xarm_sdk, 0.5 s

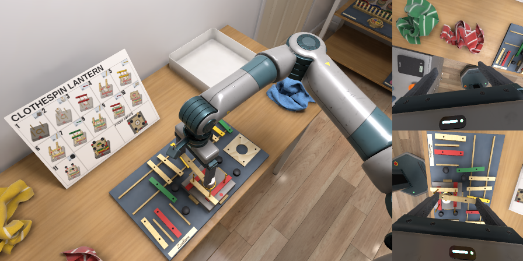R 569 -255 141, 2 1 -100, 87 -49 1, 114. L 678 244 304, 0 0 -100, 0 -100 0, 128. Base. Camera 444 99 898, 18 -52 -83, -93 -37 3
right.set_servo_cartesian([568.5, -254.8, 140.6, 179.4, -0.7, 60.9])
right.set_gripper_position(757)
left.set_servo_cartesian([677.8, 244.4, 304.0, 180.0, 0.2, 0.1])
left.set_gripper_position(850)
base.move(0.0, 0.0, 0.0)

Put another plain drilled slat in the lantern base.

right.set_servo_cartesian([513.4, -300.9, 134.2, 179.9, -0.1, 67.2])
right.set_gripper_position(691)
left.set_servo_cartesian([677.4, 243.9, 304.0, 180.0, 0.1, 0.1])
